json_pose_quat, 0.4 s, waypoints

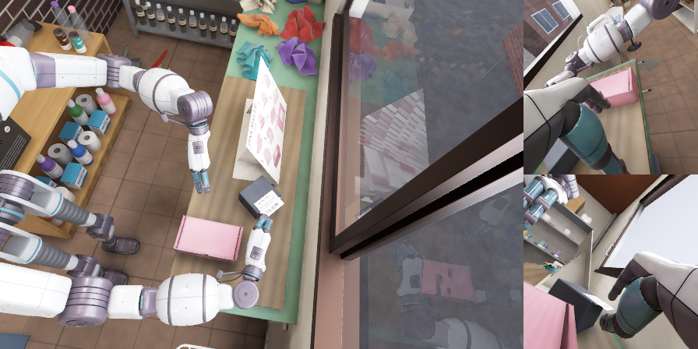R 795 117 924, 14 78 -61, 10 60 79, 16, tips 21 33 153, 23 83 154, 9 54 93. L 536 248 973, 0 0 -100, -38 92 0, 119, tips 22 14 152, 30 -127 154, 6 -130 155. Base. Camera 730 -200 1949, 3 44 -90, 98 16 11
{"right": {"position": [0.795, 0.117, 0.924], "rotation": [0.042, 0.078, 0.893, 0.441], "gripper": 0.016, "thumb": [0.021, 0.033, 0.153], "index": [0.023, 0.083, 0.154], "middle": [0.009, 0.054, 0.093]}, "left": {"position": [0.536, 0.248, 0.973], "rotation": [0.001, 0.194, -0.981, 0.000], "gripper": 0.119, "thumb": [0.022, 0.014, 0.152], "index": [0.030, -0.127, 0.154], "middle": [0.006, -0.130, 0.155]}, "base": [0.000, 0.000, 0.000]}

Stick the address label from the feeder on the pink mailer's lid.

{"right": {"position": [0.804, 0.152, 0.913], "thumb": [0.022, 0.032, 0.154]}, "left": {"index": [0.030, -0.130, 0.153], "middle": [0.006, -0.130, 0.154]}}
